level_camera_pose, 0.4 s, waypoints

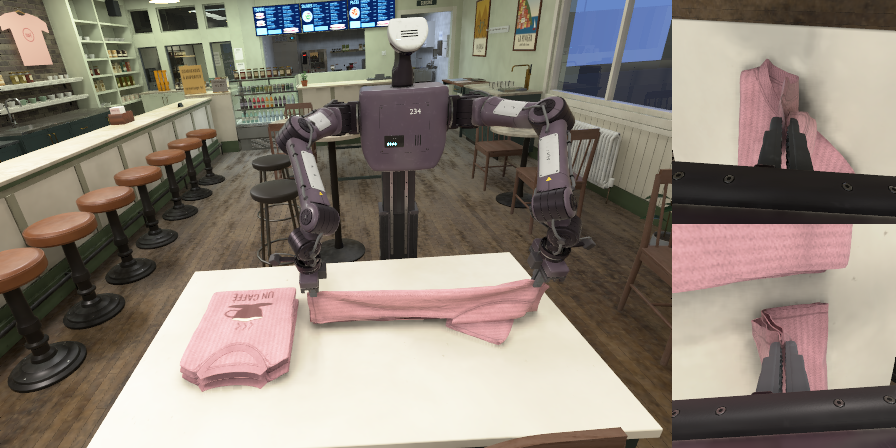R -107 623 906, 0 93 36, 0 -36 93, 3. L 516 623 893, 0 93 36, 1 36 -93, 4. Base. Camera 752, -3 42 91, 100 7 0
R473656476500593536500464593003 L629656473500593536501536407004 B500500500

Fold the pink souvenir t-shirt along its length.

R474669460500599515500485599001 L629668457500599516501516401001
